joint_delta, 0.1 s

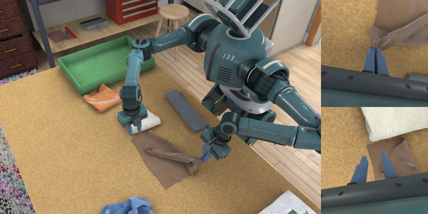R joints 89 4 -89 62 -90 92 148, 530 11 63, -4 0 -100, -100 0 4, 30. L joints 114 81 -116 133 -94 69 54, 369 277 74, 25 -17 -95, 0 -98 18, 3. Torso joints 279. Base. Camera 871 787 999, -37 -62 -69, -86 51 1

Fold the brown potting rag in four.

R497503499502501500499500 L476552485550429477515502 B500500500
